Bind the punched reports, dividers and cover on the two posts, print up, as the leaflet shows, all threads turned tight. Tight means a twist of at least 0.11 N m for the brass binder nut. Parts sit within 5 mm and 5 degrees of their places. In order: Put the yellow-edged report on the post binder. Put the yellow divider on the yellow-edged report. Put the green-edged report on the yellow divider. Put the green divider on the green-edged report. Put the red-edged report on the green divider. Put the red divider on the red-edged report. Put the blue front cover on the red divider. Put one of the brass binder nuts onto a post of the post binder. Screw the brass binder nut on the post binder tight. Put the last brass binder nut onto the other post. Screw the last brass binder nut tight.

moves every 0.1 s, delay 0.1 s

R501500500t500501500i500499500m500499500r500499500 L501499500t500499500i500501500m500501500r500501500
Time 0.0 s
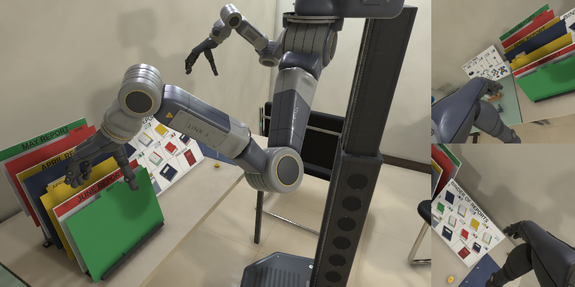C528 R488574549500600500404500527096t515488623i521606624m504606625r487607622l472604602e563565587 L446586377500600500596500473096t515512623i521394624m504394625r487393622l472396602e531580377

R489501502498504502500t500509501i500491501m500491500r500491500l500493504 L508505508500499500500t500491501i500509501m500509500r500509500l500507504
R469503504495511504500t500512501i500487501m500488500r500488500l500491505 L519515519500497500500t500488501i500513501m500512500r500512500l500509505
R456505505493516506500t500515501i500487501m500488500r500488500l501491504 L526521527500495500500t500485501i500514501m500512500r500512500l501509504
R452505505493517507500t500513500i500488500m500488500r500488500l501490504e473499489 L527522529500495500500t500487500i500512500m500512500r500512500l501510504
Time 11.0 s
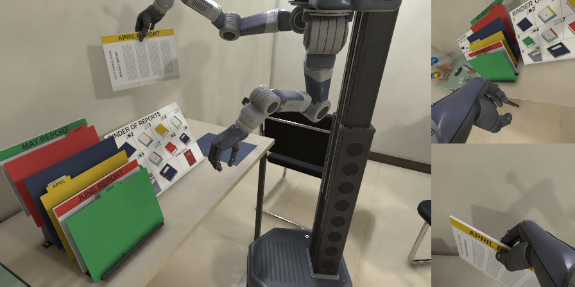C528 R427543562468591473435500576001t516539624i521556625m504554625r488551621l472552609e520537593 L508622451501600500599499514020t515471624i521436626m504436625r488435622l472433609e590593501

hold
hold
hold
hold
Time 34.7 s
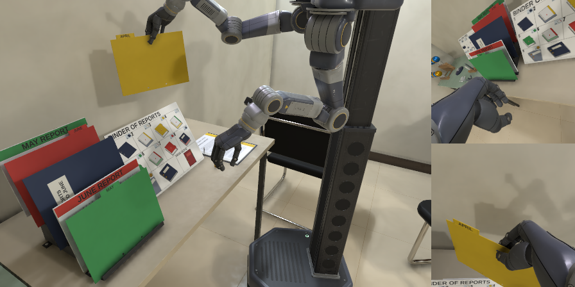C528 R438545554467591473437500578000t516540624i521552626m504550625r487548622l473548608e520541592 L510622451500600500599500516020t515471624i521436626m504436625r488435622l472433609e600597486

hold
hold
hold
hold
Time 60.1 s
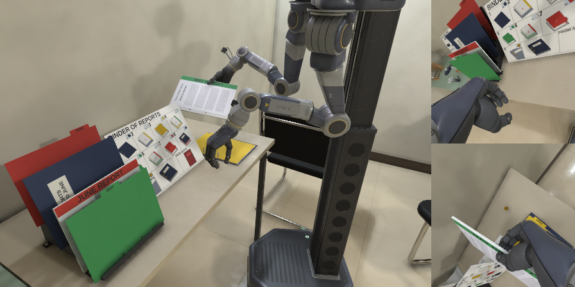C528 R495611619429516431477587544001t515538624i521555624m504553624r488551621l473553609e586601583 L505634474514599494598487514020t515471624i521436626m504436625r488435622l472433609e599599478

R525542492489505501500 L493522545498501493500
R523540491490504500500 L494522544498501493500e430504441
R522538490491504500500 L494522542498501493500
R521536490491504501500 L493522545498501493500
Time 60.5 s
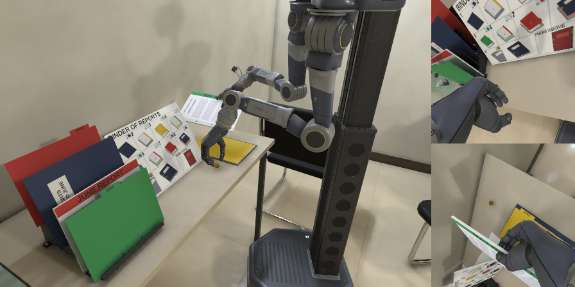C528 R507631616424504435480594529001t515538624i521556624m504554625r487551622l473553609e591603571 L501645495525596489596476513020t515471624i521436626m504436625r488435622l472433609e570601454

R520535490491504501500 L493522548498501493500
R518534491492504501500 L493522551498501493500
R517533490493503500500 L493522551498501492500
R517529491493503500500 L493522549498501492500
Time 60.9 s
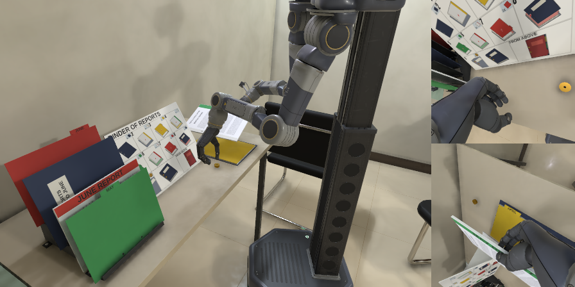C528 R514645612420496440481596520002t515538624i521556624m504554625r487551622l473553609e591603568 L498654513534593484594468513020t515471624i521436626m504436625r488435622l472433609e548595458

R516527491493503501500 L494521545499501493500
R512522492495502501500 L496517536499500495500
R507511495497501500500 L499508519500500498500
hold
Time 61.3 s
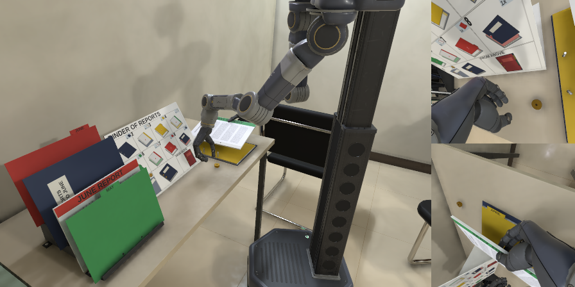C528 R520657610418491444481597512002t514538624i521556624m504554625r487551622l473553609e591603567 L494663532544588481590458513020t515471624i521436626m504436625r488435622l472433609e534585479

L501500497
hold
hold
R500499499499500501500
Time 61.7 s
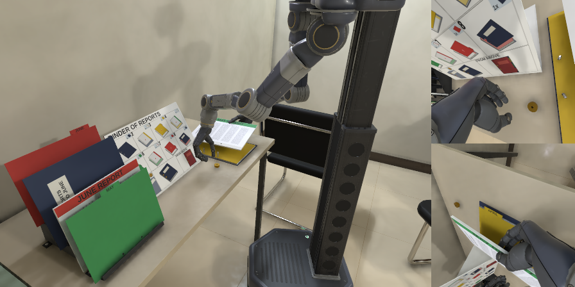C528 R521658609418491444482598511002t514538624i521556624m504554625r487551622l473553609e591603567 L494663534544588481590458513020t515471624i521436626m504436625r488435622l472433609e534585480

R500499500 L501499499
R500498500
Rt502520492r500498499
hold
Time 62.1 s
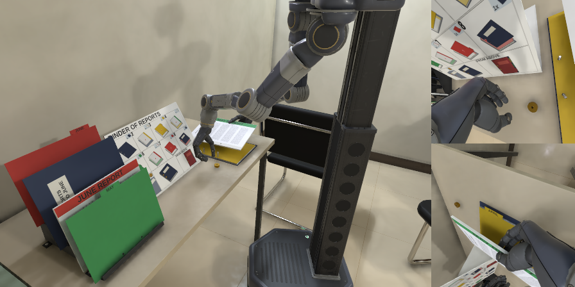C528 R520658610418490444481598511002t515538624i521556624m504554625r487551622l473553609e591603568 L494663534544588481590458513020t515471624i521436626m504436625r488435622l472433609e534585480

hold
R498502492501501502500 L501499499
R496506485502502502500
R497507483502502502500
R498506486501502502500
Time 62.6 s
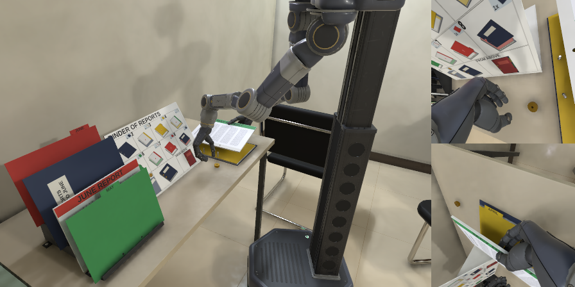C528 R519660606417490445480597513002t515538624i521556624m504554625r487551621l473553609e592602564 L494663534544588481590458513020t515471624i521436626m504436625r488435622l472433609e534585480

R498507490
R499508494500500501500
R500507498
R500506499
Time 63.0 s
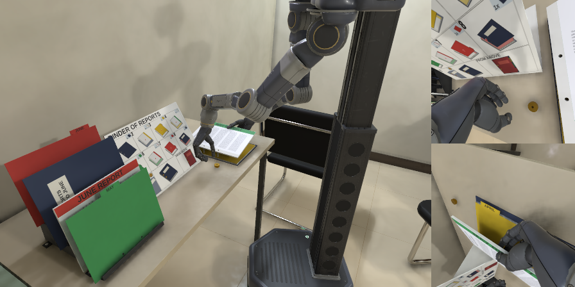C528 R518664602416490446479597515001t515538624i521556624m504554625r487551621l473553609e593602563 L494663533544588481590458513020t515471624i521436626m504436625r488435622l472433609e534585480

R501504499
hold
hold
Ri500496499r501497498
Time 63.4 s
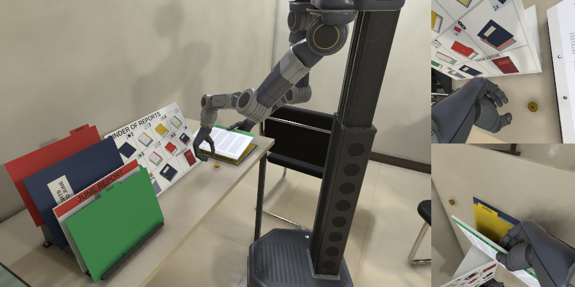C528 R518665602416490446478597515001t515538624i521556624m504554625r487551621l473553609e592602564 L494663534544588481590458513020t515471624i521436626m504436625r488435622l472433609e534585480

R500498499500500500500
R500499498503500498500
R499500498506500495500
R499499498507500494500 L501499499
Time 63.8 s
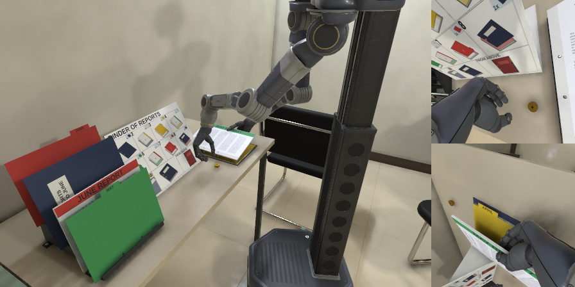C528 R518666602416494446481596518001t515539624i521556624m504554624r488551621l473553609e593602563 L494663534544588481590458513020t515471624i521436626m504436625r488435622l472433609e534585480

R500499498508501494500
R500499498508500493500
R500499498508500493500i500494497r500498499
R500499498508500493500e502498487
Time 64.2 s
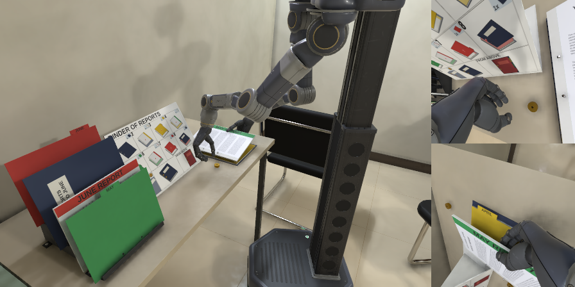C528 R518666602416509447491595530001t515540624i521557625m504554625r488551621l473553609e595602558 L494663534544588481590458513020t515471624i521436626m504436625r488435622l472433609e534585480

R500499498509500493500
R500499498509500493500t500517493i499492498m501492497
R500499498508500493500t500513495i500494498m501494497
R501499498505500496500t500504499i500497499m500498499r500499500
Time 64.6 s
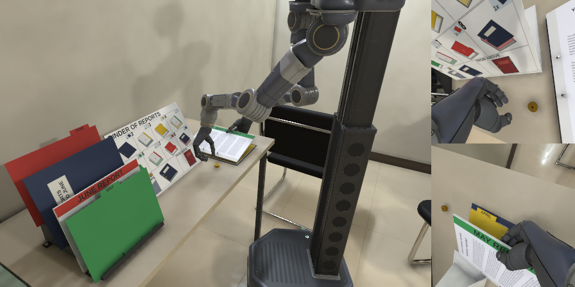C528 R518667602418525449501590543001t516541624i521559625m504554625r487551621l473553609e596601553 L494663534544588481590458513020t515471624i521436626m504436625r488435622l472433609e534585480

Rt500499500i500500499m499500499r500501500l500501500
Rt500497500i500501499m499502499r500502500l500503500
Rt500496500i500502500m500502500r500504500l500504500
Rt500496500i500501500m500502500r500503500l500504500
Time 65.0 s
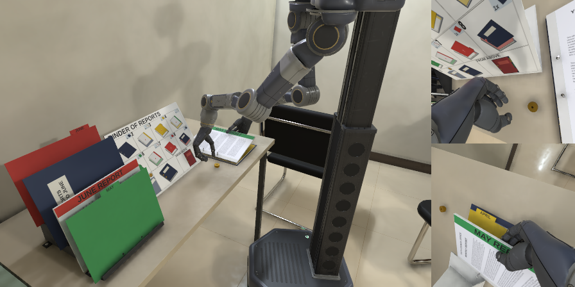C528 R518668601418528450503589545006t516539624i522563625m503558626r487554621l473555609e597600551 L494663534544588481590458513020t515471624i521436626m504436625r488435622l472433609e534585480

Rr500502499
Rt500498500i500499499m501500499
Ri500498499
R502501501503500498500
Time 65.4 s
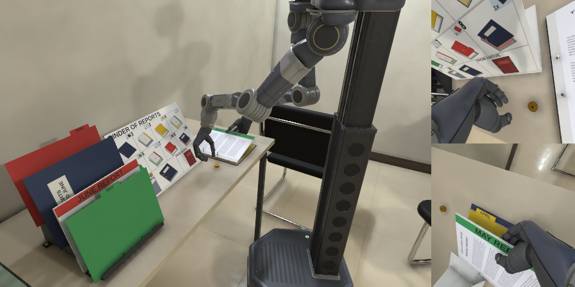C528 R518667601418528450503589545013t516535624i522565625m504561626r487557621l473558609e597600551 L494663533544588481590458513020t515471624i521436626m504436625r488435622l472433609e534585480

R503503503505500497500i500497499m500498499
R503505503506500496500i500497499m500498499
R503505503506500496500i500497499
Ri500497499
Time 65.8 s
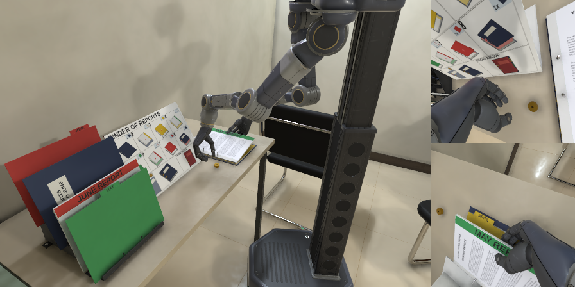C528 R519670603420535452507585552012t516535624i522564624m504559625r487557621l473558609e597600551 L494663533544588481590458513020t515471624i521436626m504436625r488435622l472433609e534585480

Ri500497499m499500500
hold
Ri500497499
R502499500501500500500 L502498496
R504499503505500497500 L504492482501500502500
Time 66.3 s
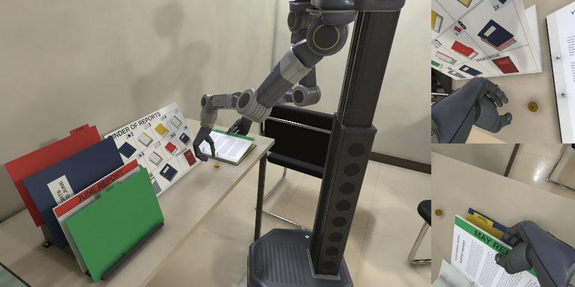C528 R519670603420537453508584553011t516535624i522563624m503559625r487557621l473558609e598600551 L494663533544588481590458513020t515471624i521436626m504436625r488435622l472433609e534585480

R505499505509500494500 L506485467502499505500
R506498506510500494500 L508481459503499506500
R507497508508501496500i500498500 L508480458503499506500
R509495512505500497500 L508480459502499506500
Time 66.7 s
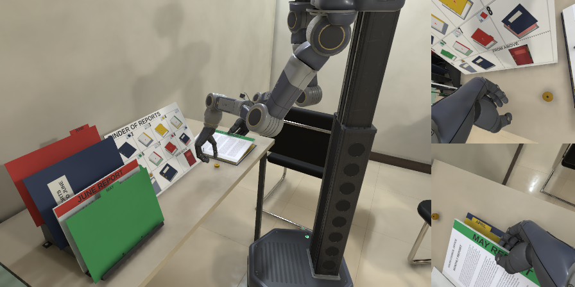C528 R521670607423549459514576564011t516535624i522563624m503559625r487557621l473558609e599599548 L497656518537592485593465513020t515471624i521436626m504436625r488435622l472433609e545594461

R510493514 L508480460502499506500
R512488518m501499500 L508481460502499506500
R511482517501500500500t500495500i500503501m501505500r500507500l500507500 L508481460502500506500
R497473504504497500500t499495500i500502501r500508501l500509500 L508481461502500506500
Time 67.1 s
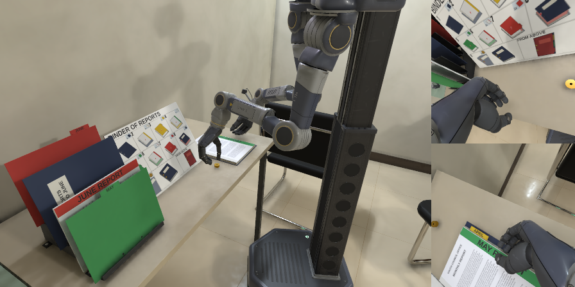C528 R525666613424551459515574565010t516535624i522561624m504559625r487557621l473558609e598600550 L500648503529595489595473513020t515471624i521436626m504436625r488435622l472433609e560599454

R481465488507493499500t499495500i500503501m500505500r501507501 L508481461502499506500
R473462480508491499500t499497501l499504500 L507480460502499506500
R472461479509491499500 L506480460502499506500e551492548
R472462479509491499500i499501500r500501500 L507482460502499506500
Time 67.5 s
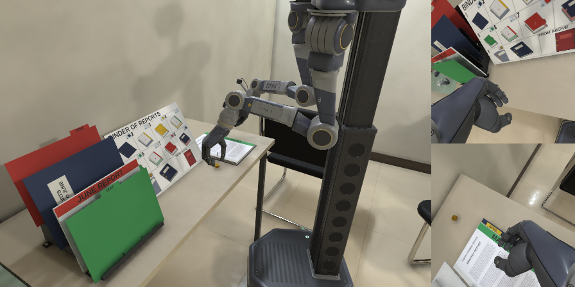C528 R516649607430557458507565576021t515529624i522564625m504565625r488565622l473567609e601599548 L503639484519598493597482514020t515471624i521436626m504436625r488435622l472433609e593601471

R471463479509490499500 L508482460501499506500
R471463479510490499500 L508482460501499506500
R470463479510490499500 L508481460502499506500
R470465479510490499500 L508481460503500506500
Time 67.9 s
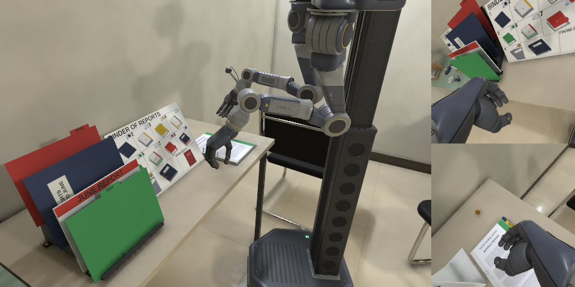C528 R503634597437565457496553585022t515529625i521565625m504565625r488566622l472568609e602600554 L507631467510599496598491515020t515471624i521436626m504436625r488435622l472433609e601597482

R469466478510490499500 L507481460502500506500
R468466477510490499500 L507481461502499506500
R467468477510490498500 L507482463502499505500
R466469477510489498500 L505489477501500503500
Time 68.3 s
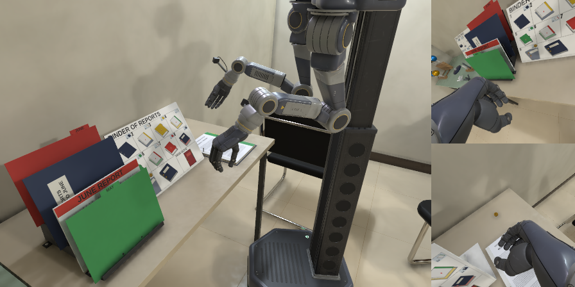C528 R491621589444572458486541590022t515529625i521565625m504565625r488566622l472568609e597602565 L509624452502600499599498516020t515471624i521436626m504436625r488435622l472433609e601596485

R466470477511489499500e461495548
R466472476511489499500
R465473476511488498500
R463474474511488498500
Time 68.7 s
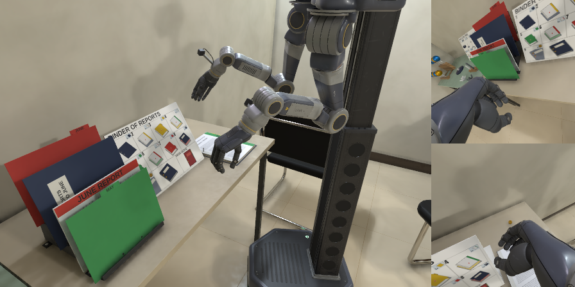C528 R476609578452579463471526592022t515529625i521565625m504565625r488566622l472568609e580600585 L510622448500600500599500515020t515471624i521436626m504436625r488435622l472433609e599597485

R463475474511488499500
R463477473512488499500
R462479473512488499500
R461481473512488499500
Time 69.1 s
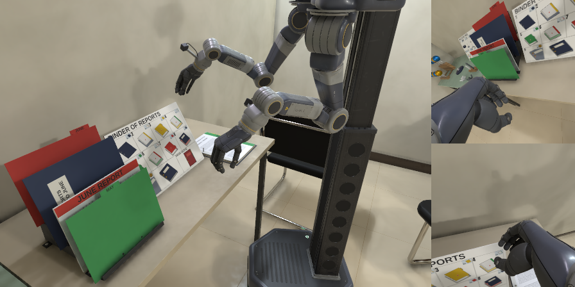C528 R460599566460587470455510589022t515529625i521565625m504565625r488566622l472568609e556590593 L510622448500600500599500515020t515471624i521436626m504436625r488435622l472433609e599597485

R464483475511489499500e459470495
R478489484507493499500
hold
L502499500
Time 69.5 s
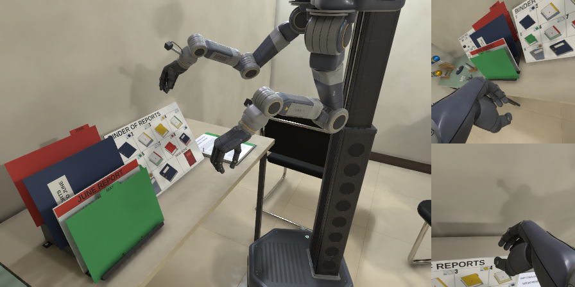C528 R448594557466591477444500583022t515529625i521565625m504565625r488566622l472568609e540579590 L510622448500600500599500515020t515471624i521436626m504436625r488435622l472433609e599597485

hold
hold
hold
hold
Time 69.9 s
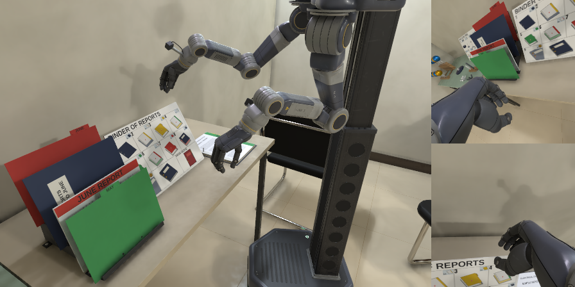C528 R448594558465591477444500583022t515529625i521565625m504565625r488566622l472568609e540579590 L510622448500600500599500515020t515471624i521436626m504436625r488435622l472433609e599597485

R501501500
hold
hold
hold
B501503503
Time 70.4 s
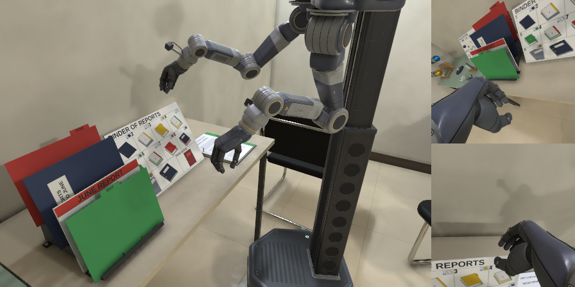C528 R448594558465591477444500583022t515529625i521565625m504565625r488566622l472568609e540579590 L510622448500600500599500515020t515471624i521436626m504436625r488435622l472433609e599597485

B505511511
B510522524
B515534536
B518544547
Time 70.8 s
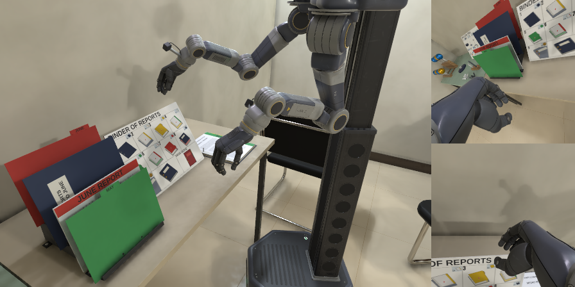C528 R445594550466590475441500581022t515529625i521565625m504565625r488566622l472568609e535579584 L511621442500600499598500519020t515471624i521436626m504436625r488435622l472433609e598597480

B521552554
B522557559
B523558561
L504498501500500501500 B523557561
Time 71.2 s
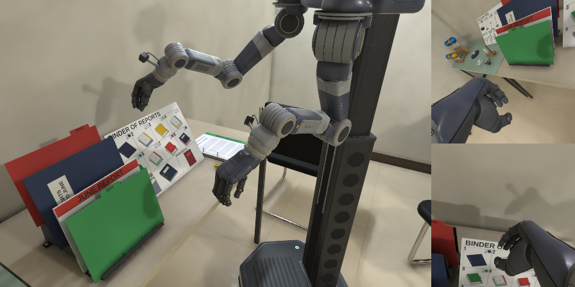C528 R430595500470591470429500571022t515529625i521565625m504565625r488566622l472568609e514579550 L512622405501600500594500534020t515471624i521436626m504436625r488435622l472433609e593597458

L503498502 B522554558
B519549552
B516541543
B513531533
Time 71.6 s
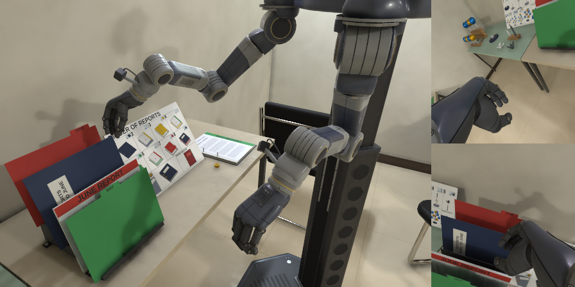C528 R424595442477591465417500556022t515529625i521565625m504565625r488566622l472568609e497579504 L523622364500600500586500552020t515471624i521436626m504436625r488435622l472433609e592597431

B508519521
B503507508
hold
hold
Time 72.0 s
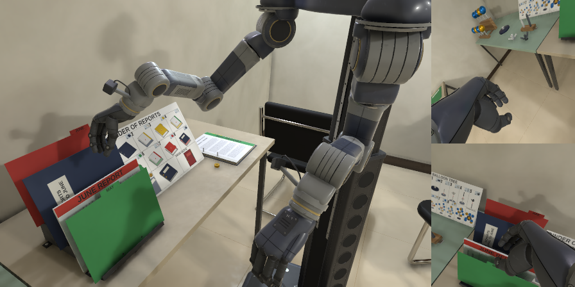C528 R425594425478591464414500551022t515529625i521565625m504565625r488566622l472568609e495579495 L528622353500600500583500556020t515471624i521436626m504436625r488435622l472433609e593597426

hold
hold
hold
hold
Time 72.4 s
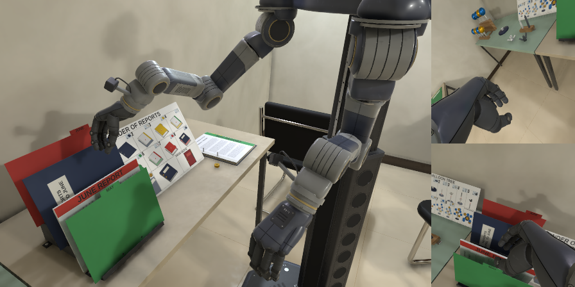C528 R425594428478591464414500552022t515529625i521565625m504565625r488566622l472568609e494579495 L527622355500600500583500556020t515471624i521436626m504436625r488435622l472433609e593597426

hold
hold
hold
R500516501
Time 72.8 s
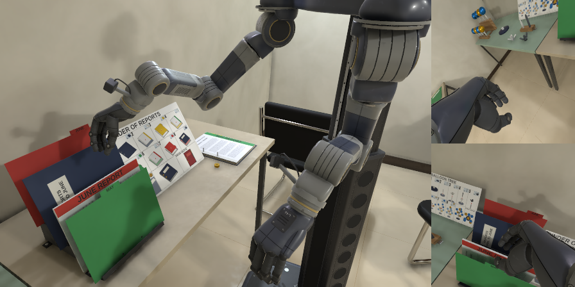C528 R425594427478591464414500552022t515529625i521565625m504565625r488566622l472568609e494579495 L528622354500600500583500556020t515471624i521436626m504436625r488435622l472433609e593597425

R499534500
R500541500
R500538500
R500535501e508507502
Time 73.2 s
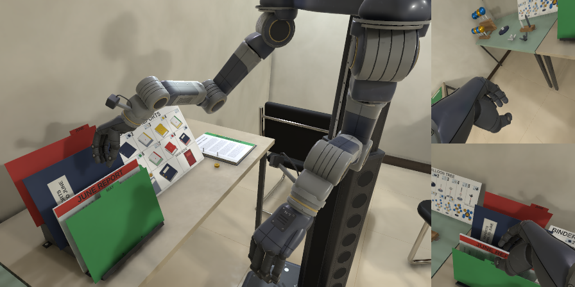C528 R424608427479591464414500551022t515529625i521565625m504565625r488566622l472568609e500584496 L528622354500600500583500556020t515471624i521436626m504436625r488435622l472433609e593597425

R500532501
R502529500
R504525499r500499500
R506522498
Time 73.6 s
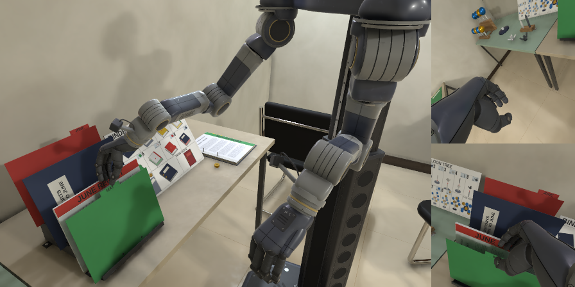C528 R424621427478591464414500552022t515529625i521565625m504565625r488566621l472568609e502586496 L528622354500600500583500556020t515471624i521436626m504436625r488435622l472433609e593597425

R506526498t500501500i500501501l500499500
R505523497i500499500m500501501
R504522499m500503501
R502517501t500506500i500494500m500497501r500495500l500495500
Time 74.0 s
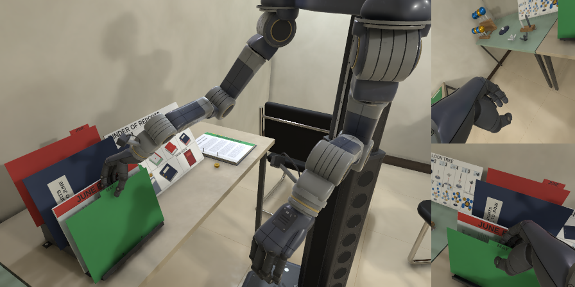C528 R427629425477591464414499551020t515529625i521565626m504563625r488565621l472567609e505588495 L528622354500600500583500556020t515471624i521436626m504436625r488435622l472433609e593597425

Ri500496500m500496501l500495500
Rt500506499i500495500m500496500r500495500l500494500
Rt500506500i500495500m500495500r500495500l500494500
Ri500495500m500495500r500495500l500494500
